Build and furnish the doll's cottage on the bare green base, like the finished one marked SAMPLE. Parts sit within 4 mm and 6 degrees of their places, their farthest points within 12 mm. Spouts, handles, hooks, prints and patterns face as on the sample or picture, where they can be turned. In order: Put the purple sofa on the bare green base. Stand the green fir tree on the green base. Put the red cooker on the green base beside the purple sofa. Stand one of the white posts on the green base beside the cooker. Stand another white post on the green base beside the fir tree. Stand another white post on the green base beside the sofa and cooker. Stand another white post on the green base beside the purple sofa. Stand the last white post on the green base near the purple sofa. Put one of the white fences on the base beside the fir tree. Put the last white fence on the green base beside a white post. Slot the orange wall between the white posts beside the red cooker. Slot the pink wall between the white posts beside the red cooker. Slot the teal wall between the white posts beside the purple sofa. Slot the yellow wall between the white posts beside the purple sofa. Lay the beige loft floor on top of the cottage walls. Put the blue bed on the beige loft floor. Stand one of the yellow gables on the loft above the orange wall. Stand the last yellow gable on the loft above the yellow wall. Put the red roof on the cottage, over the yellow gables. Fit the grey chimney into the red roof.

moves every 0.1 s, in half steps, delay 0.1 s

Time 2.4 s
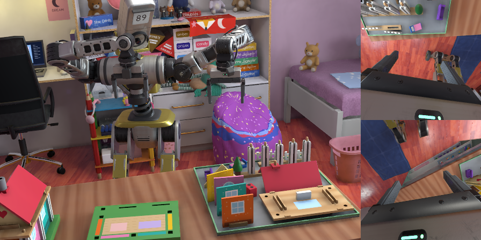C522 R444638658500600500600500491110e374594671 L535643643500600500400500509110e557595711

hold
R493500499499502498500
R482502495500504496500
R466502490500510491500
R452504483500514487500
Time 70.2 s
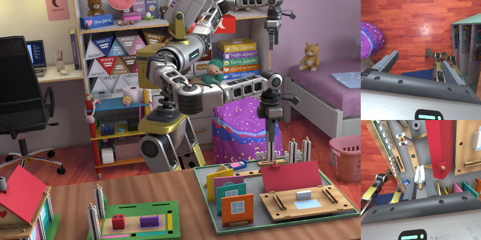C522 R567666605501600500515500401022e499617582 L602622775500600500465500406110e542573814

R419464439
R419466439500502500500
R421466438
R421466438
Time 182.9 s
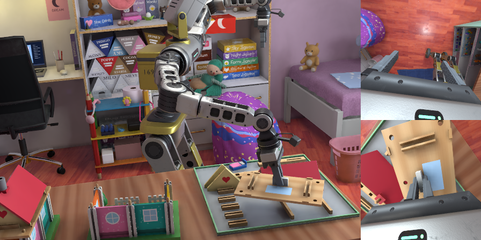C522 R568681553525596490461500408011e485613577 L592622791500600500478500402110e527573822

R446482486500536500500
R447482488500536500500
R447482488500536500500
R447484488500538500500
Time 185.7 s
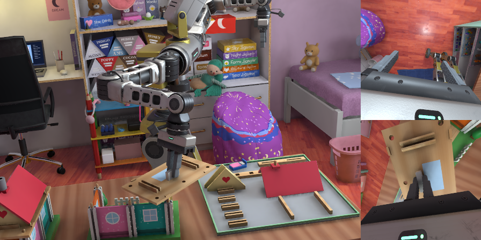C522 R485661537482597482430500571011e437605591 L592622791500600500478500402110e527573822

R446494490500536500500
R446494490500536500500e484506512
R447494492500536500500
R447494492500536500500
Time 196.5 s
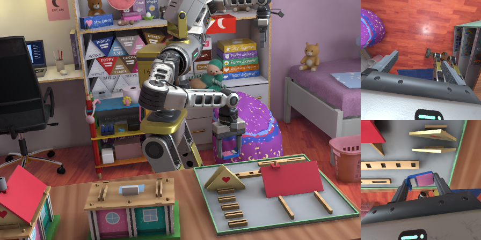C522 R532681608500600500407500464062e466609578 L592622791500600500478500402110e527573822

R443468419500508500500e401492526
R438474419498508501500e410498530
R435478421498508501500e420500537
R433478421498508501500e427498538
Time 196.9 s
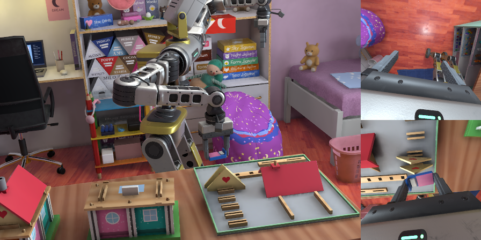C522 R519674590500600500405500470062e446608586 L592621791500600500478500402110e527573822

R429478423500508500500e436498542
R428478426500510500500e443500539
R426480429500510500500
R424478430498508501500
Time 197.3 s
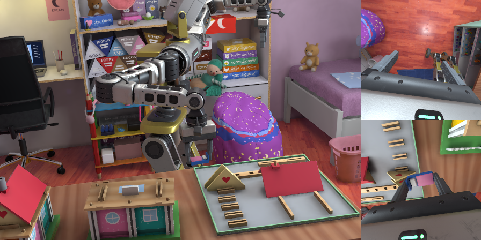C522 R503669574501600500403501477062e433608594 L592622791500600500478500402110e527573822

R422478431499508503500
R421478434499508503500e471500527
R418478437500508500500e476504525
R417478440500508500500e476502525
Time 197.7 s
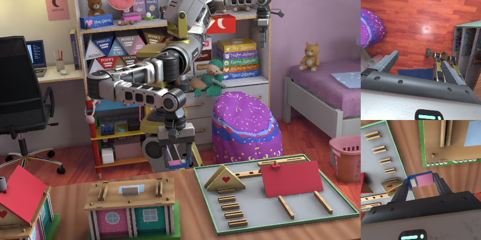C522 R486664559500600500401500483062e426607601 L592622791500600500478500402110e527573822

R416478441498510501500
R415478444498510501500
R415482448500508500500
R420488454500506500500
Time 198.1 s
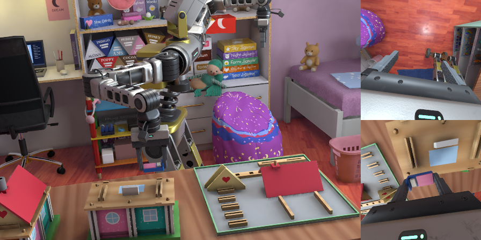C522 R467660547500600500401500490062e423606604 L592622791500600500478500402110e527573822

R439512465498506501500e498506501
R458536478e499518498
R480542487
R494534496
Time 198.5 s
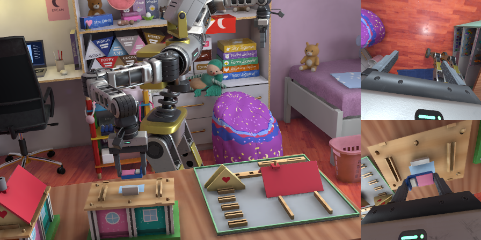C522 R456662541500600500400500493062e423608605 L592622791500600500478500402110e527573822

R500522500
R501510502
hold
R500500500
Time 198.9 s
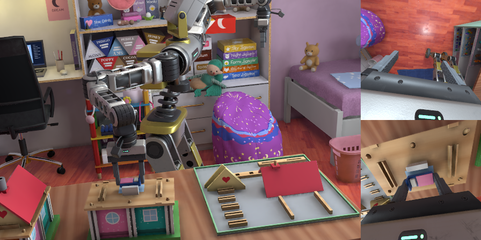C522 R455668540500600499400500493062e423609605 L592622791500600500478500402110e527573822

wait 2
R502510499501502502500
R501518497501504502500
R499518498
R500514500
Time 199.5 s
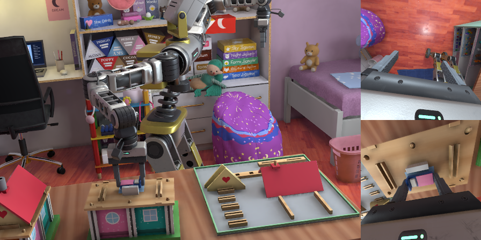C522 R455670540499600500400499495062e423609604 L592622791500600500478500402110e527573822

hold
hold
hold
R500504500502500499514
hold
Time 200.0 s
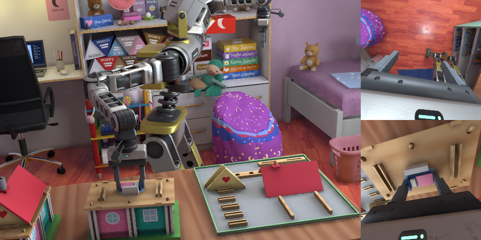C522 R455671540499600500400499495062e423610604 L592622791500600500478500402110e527573822

hold
hold
R500488500
R500470500
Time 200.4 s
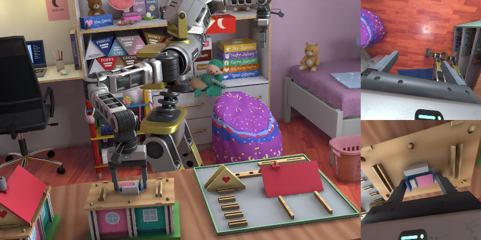C522 R455671540500600501400500495076e423609604 L592622791500600500478500402110e527573822

R506452504500498500500
R513436509500492500500e496486506
R528444517500484500460e497494504
R545476529500472500460e500498500
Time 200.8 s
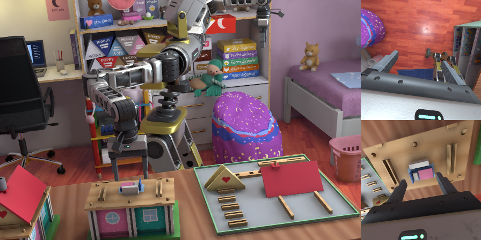C522 R457660541500600500400500491076e423607604 L592622791500600500478500402110e527573822

R558502536500464500460
R561512539500464500483
R563512538500464500500
R563514538502464499500
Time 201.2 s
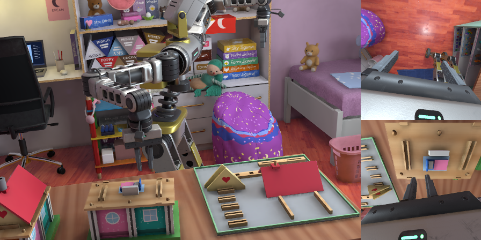C522 R470660549500600500406500466019e423606604 L592622791500600500478500402110e527573822

R564514540502462499500
R562512541500462500500e513508485
R561512539500464500500
R560512537502464499500
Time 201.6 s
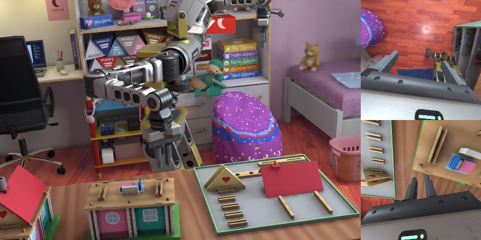C522 R484663558499600500420500440019e427607600 L592622791500600500478500402110e527573822

R561514539502464499500
R562514541500464500500
R561514539500462500500
R563512538501462497500e533510471
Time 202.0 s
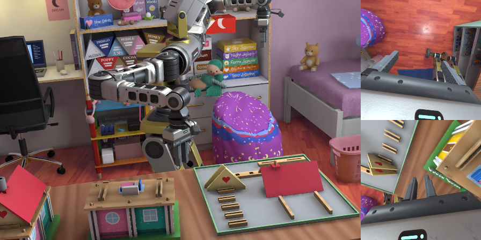C522 R497666566499600500439500421019e433607594 L592622791500600500478500402110e527573822

R563512538501464497500
R561512539500464500500
R561514539500464500500
R561514539500464500500
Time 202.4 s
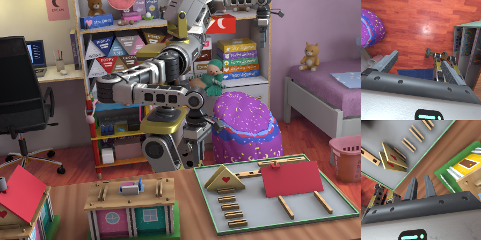C522 R511669574500600500464500407019e442608588 L592622791500600500478500402110e527573822

R561512539500464500500
R560512537502464499500
R554516534502468499500
R545526529500472500500
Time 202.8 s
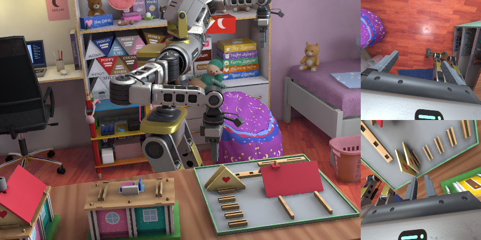C522 R524672583500600501490501400019e454608582 L592622791500600500478500402110e527573822

R533530522499480498500
R520532513499490498500
R507526505500496500500
R503514501
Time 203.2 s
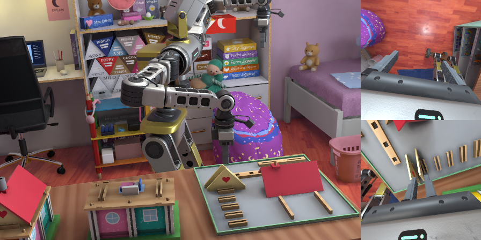C522 R530678587500600500503500400019e460608580 L592622791500600500478500402110e527573822

R502504499
R500502500
hold
hold
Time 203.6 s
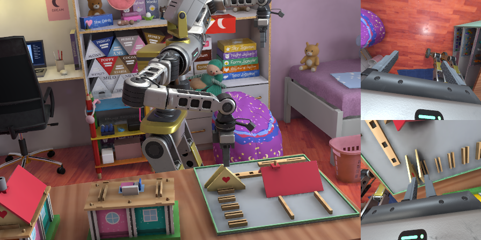C522 R530679587500600500503500400019e461608580 L592622791500600500478500402110e527573822

hold
R498508501499498498500
R497520504
R497534504500498500500
R498542501
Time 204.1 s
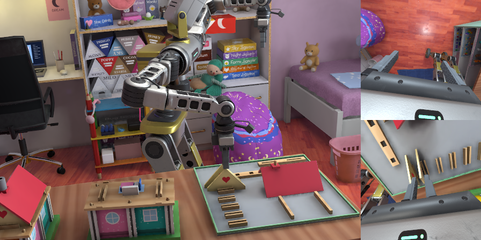C522 R530684587500600500504500400019e461608579 L592622791500600500478500402110e527573822

R500536500
R500524500
R500512500
hold
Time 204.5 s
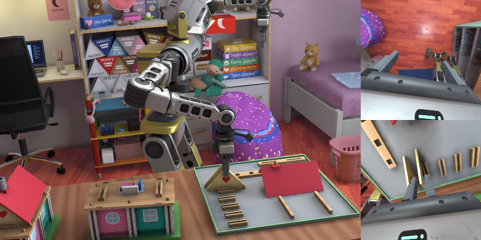C522 R530689587500600500504500400019e463609579 L592622791500600500478500402110e527573822

hold
R500500500500500500481
hold
hold
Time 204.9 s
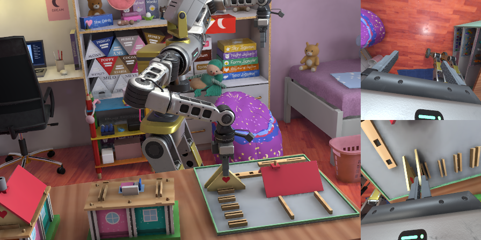C522 R530689587500600500504500400005e463609579 L592622791500600500478500402110e527573822

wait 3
R500482500
R497464499
R491448495500504500500
R479440488500510500500e459498511
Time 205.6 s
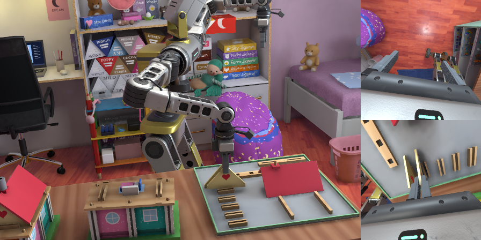C522 R529684587500600500504500400005e460608580 L592622791500600500478500402110e527573822

R456442474500522500500e438498519
R435450463500530500500e423500529
R424454457499534498500
R421458456499536498500
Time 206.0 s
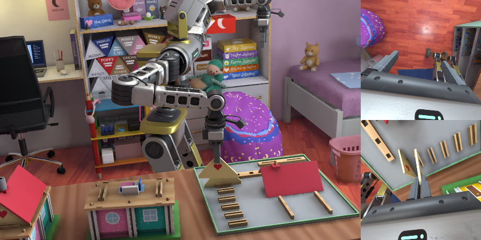C522 R519672581501600500486500401005e444608586 L592621791500600500478500402110e527573822

R420456454500538500500
R420456454500538500500
R420456454500538500500e446504544
R420458454500538500500
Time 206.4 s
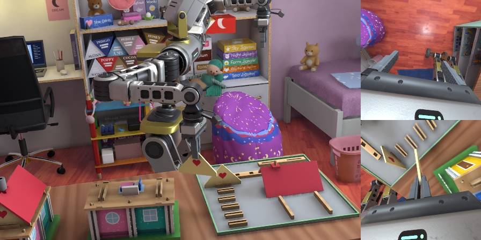C522 R501662571502600499459500409005e430608596 L592622791500600500478500402110e527573822

R422458454500538500500
R420460454500536500500
R420464454497536499500e475498530
R420468454497536499500e479502526
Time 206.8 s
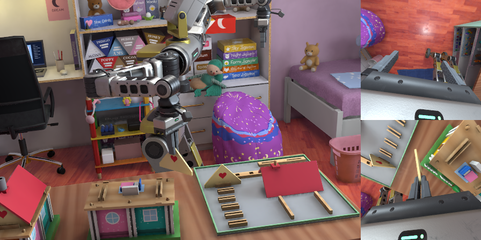C522 R483653561503600499435501424005e423607604 L592622791500600500478500402110e527573822

R420472454498538501500
R420478454498538501500
R420482454498538501500
R422484454497536499500
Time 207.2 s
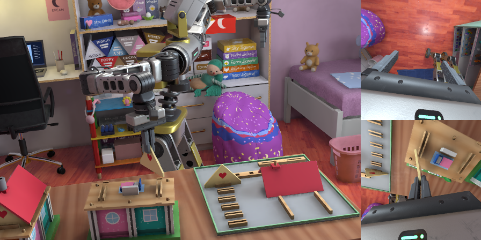C522 R466648551502600497416500446005e420605609 L592622791500600500478500402110e527573822

R419490453497536499500e497500504
R420494454498538501500
R424494457500536500500
R428496457498534501500
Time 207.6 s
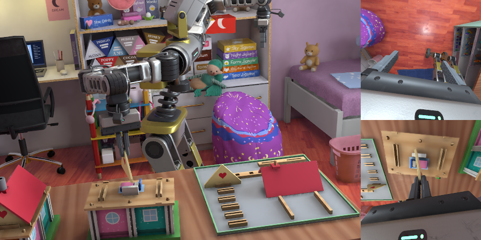C522 R448646541502600496404501471005e420604609 L592622791500600500478500402110e527573822

R437506462498530501500
R448516470498524501500
R469526482498514501500
R487530491498506501500
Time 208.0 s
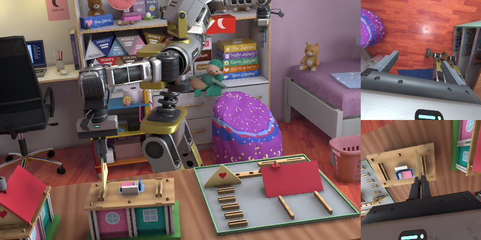C522 R435648534501600495400501491005e421604607 L592622791500600500478500402110e527573822

R496520497
R498508501
R500502500
R500502500
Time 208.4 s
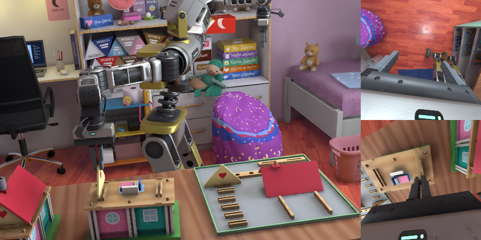C522 R434651534501600494400500493005e421605607 L592622791500600500478500402110e527573822

hold
hold
R502502504500504500500
R504506505500506500500
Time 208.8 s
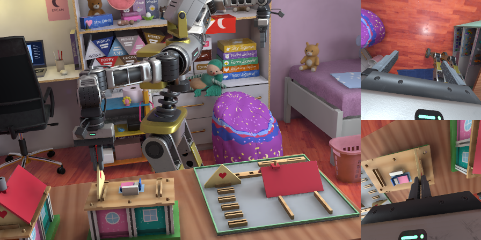C522 R434651534501600494400500493005e421605607 L592622791500600500478500402110e527573822

R504512503e498514501
R500514500
R500516500
R500514500
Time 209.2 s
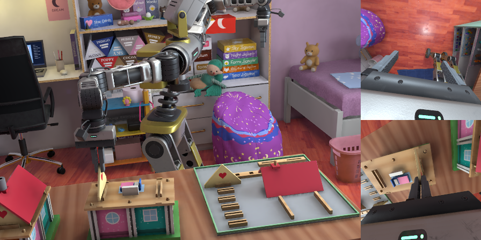C522 R435654534501600494400500495005e420608608 L592621791500600500478500402110e527573822

R500508504
R500504504502500499500
R500506500508500498500
R501510497513500500500
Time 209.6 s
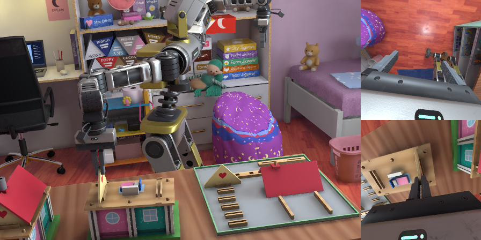C522 R435656534501600494400500495005e421608607 L592622791500600500478500402110e527573822

R500516496
R500520496504500500500
R498516496
hold
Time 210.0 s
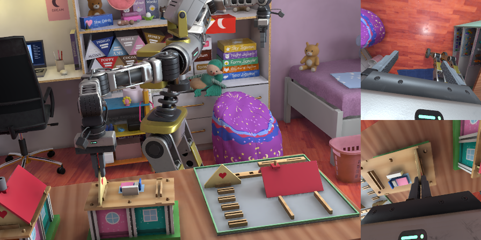C522 R435657534501600499400501495005e423608604 L592622792500600500478500402110e527573822

hold
R499508498
R499502498503500501515
R499500498
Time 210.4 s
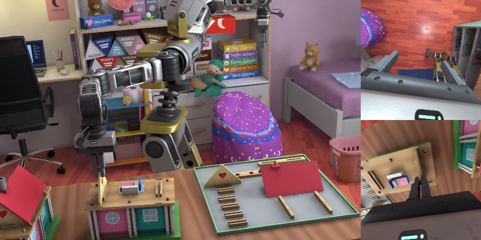C522 R435657534500600500400500495005e423607604 L592622791500600500478500402110e527573822

hold
hold
R500496500
R500482500
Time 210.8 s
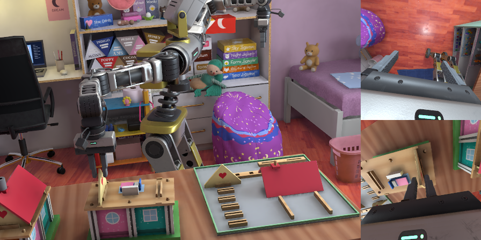C522 R435657533500600501400500495020e423607604 L592622791500600500478500402110e527573822

R502462499
R509440505500496500500
R520434513500490500500e501482502
R540462527500480500500e491494513
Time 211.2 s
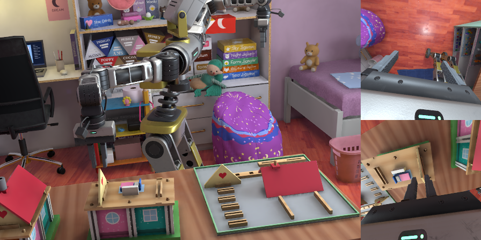C522 R437645535500600500400500492020e423603604 L592622791500600500478500402110e527573822

R560496540500468500500e485506519
R569516546500464500500
R572524547500462500500
R572524547501462497500
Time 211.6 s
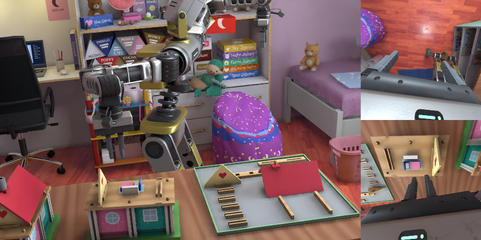C522 R451647544500600500406500467020e420605608 L592622791500600500478500402110e527573822

R572524547501464497500
R572524547500464500500e498516501
R570524548500462500500
R572524547502462499500
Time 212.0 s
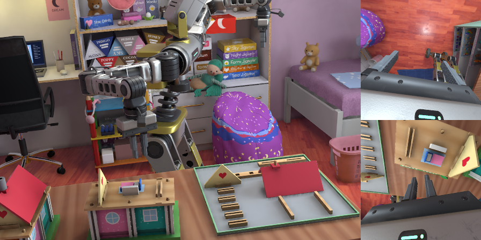C522 R467652554500600500419500442020e420607608 L592621791500600500478500402110e527573822

R572524547502464499500
R571522545500464500500
R569522546500464500500e515508477
R570524548502464499500e520508472
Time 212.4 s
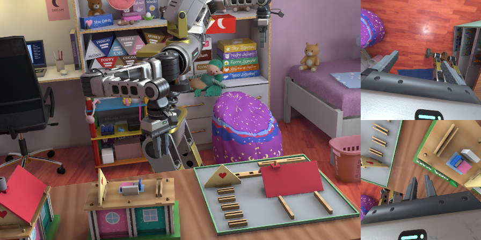C522 R480657563500600500435500424020e422607606 L592622791500600500478500402110e527573822

R572524547501462497500e525504470
R571524545499462498500e530502465
R569524546500464500500e536502460
R572522547500464500500e542500458
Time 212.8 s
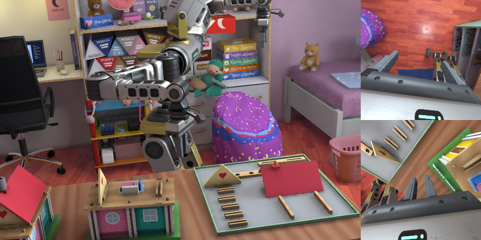C522 R498663575500600500462500407020e429609597 L592622791500600500478500402110e527573822

R572522547502462499500e548500457
R570524548502462499500e554500456
R569524546500464500500e559500458
R568522545499466498500
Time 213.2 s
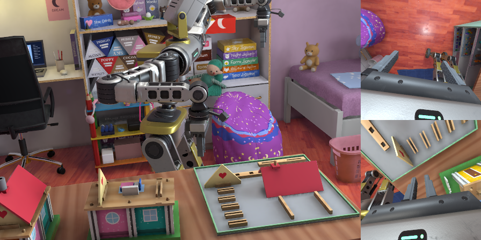C522 R513668585500600500490500401020e442609588 L592622791500600500478500402110e527573822

R568522543499466498500
R559528538500470500500
R546536531502476499500
R528536517502486499500
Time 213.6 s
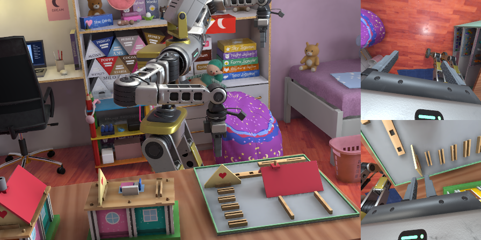C522 R526674593500600500512500401020e456609581 L592622791500600500478500402110e527573822

R512532507500494500500
R504520503
R501510502
hold
